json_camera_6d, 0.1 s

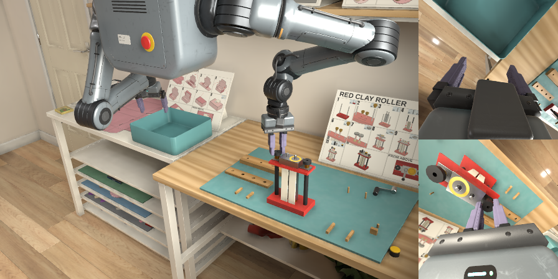R 222 34 1250, 6 90 42, -99 10 -7, 24. L -233 -130 1612, 13 76 64, 98 1 -21, 94. Base. Camera 783, -7 -90 -43
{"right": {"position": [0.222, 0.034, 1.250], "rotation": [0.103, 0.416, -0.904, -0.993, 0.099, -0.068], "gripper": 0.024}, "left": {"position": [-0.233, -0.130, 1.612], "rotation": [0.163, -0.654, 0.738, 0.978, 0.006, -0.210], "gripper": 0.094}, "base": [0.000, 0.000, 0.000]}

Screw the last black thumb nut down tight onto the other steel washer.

{"right": {"position": [0.222, 0.034, 1.250], "rotation": [-0.375, 0.415, -0.829, -0.925, -0.104, 0.366], "gripper": 0.034}, "left": {"position": [-0.233, -0.130, 1.612], "rotation": [0.163, -0.654, 0.738, 0.978, 0.007, -0.210], "gripper": 0.094}, "base": [0.000, 0.000, 0.000]}
